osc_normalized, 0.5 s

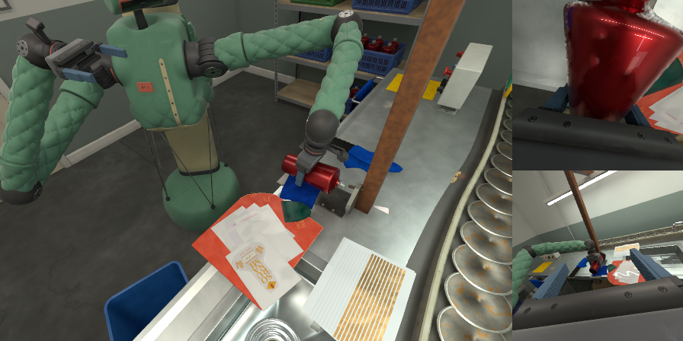R 528 32 1217, 40 91 -10, 91 -41 -9, 110. L 620 539 839, -10 -10 -99, 71 -70 0, 78. Camera 1176 353 1441, -71 3 -71, 10 99 -6

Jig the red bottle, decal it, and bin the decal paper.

[0.000, 0.003, 0.000, 0.000, 0.000, 0.001, -1.00, 0.050, 0.061, -0.161, -0.006, 0.010, 0.001, -0.25]
